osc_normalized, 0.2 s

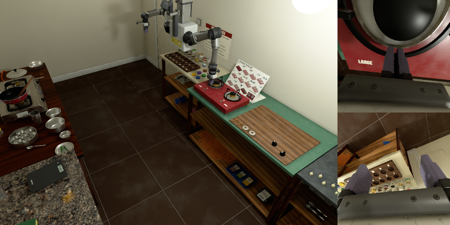R 199 -530 1138, 0 0 -100, -29 -96 0, 94. L 49 596 906, 0 0 -100, 1 100 0, 5. Base. Camera 1492 2098 2165, -41 -66 -63, -85 53 -1

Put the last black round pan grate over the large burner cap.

[0.000, 0.000, 0.000, 0.000, 0.000, 0.000, -1.00, -0.006, 0.004, -0.061, 0.000, 0.000, 0.000, 1.00, 0.000, 0.000, 0.000]
